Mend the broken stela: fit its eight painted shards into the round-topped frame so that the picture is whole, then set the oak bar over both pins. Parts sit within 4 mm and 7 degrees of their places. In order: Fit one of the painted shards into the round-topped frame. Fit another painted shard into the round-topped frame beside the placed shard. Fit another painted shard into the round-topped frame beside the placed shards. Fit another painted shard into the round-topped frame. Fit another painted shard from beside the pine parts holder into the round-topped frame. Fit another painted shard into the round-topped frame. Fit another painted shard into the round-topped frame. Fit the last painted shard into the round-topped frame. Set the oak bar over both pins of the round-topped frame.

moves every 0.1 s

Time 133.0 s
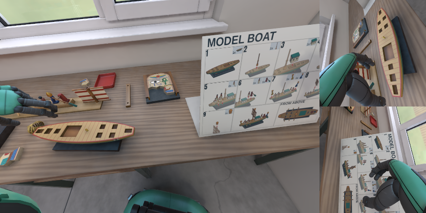C551 R599534280517594529413500550049t515515624i524578625m506579625r490541566l478539559e621512177 L402565290481594529409494459081t515501624i524405626m506405625r490459566l478461560e385562200

L451499475496490502500e508502484
L451500475495489500500e506501488
L452507476491490493500
L454515478487491487500e496481492
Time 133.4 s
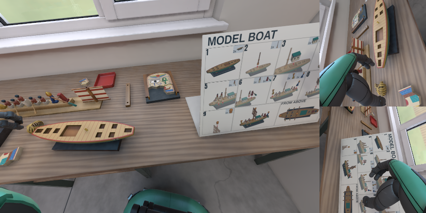C551 R599533280517594529413500550049t515515624i524578625m506579625r490541566l478539559e620512177 L381565279480596519416493446081t515501624i524405626m506405625r490459566l478461560e388561194

L462527483486491484500
L473535489488492485500e496484496
L486533495492495490500e498486494
L495525498496498496500
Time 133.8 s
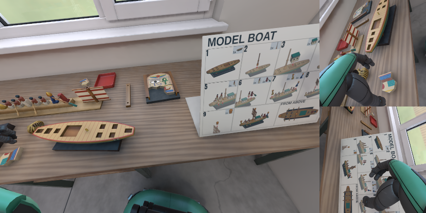C551 R599533280517594529413500550049t515515624i524578625m506579625r490541566l478539559e621512177 L370579273500600501422500438081t515501624i524405626m506405625r490459566l478461560e387555191

L499513499
hold
L500500500
hold
L501500499
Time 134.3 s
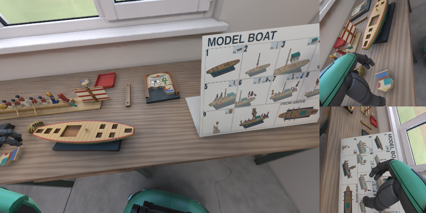C551 R599533280517594529413500550049t515515624i524578625m506579625r490541566l478539559e621512177 L370583273500600500422500437081t515501624i524405626m506405625r490459566l478461560e387554190

L503503495500499500500
L505507491500498500500
L504511493
L502512497
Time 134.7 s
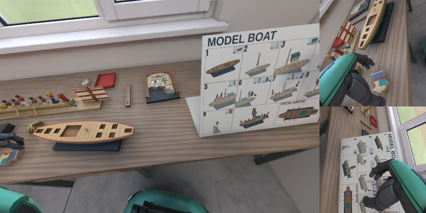C551 R599533280517594529413500550049t515515624i524578625m506579625r490541566l478539559e621512177 L371585270500600500423500436081t515501624i524405626m506405625r490459566l478461560e389555187

L500511500
L500509500
L500505500
hold
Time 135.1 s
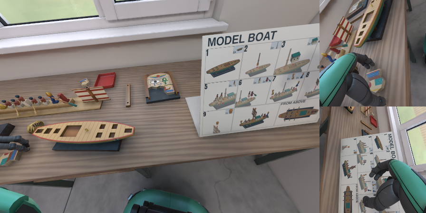C551 R599533280517594529413500550049t515515624i524578625m506579625r490541566l478539559e621512177 L371589270500600500423500436081t515501624i524405626m506405625r490459566l478461560e390556187

hold
Lt500497500i500501500m500503500
L500499500t500491500i500507500m500509500
Lt500488500i500510500m500512500
Lt500488500i500510500m500512500
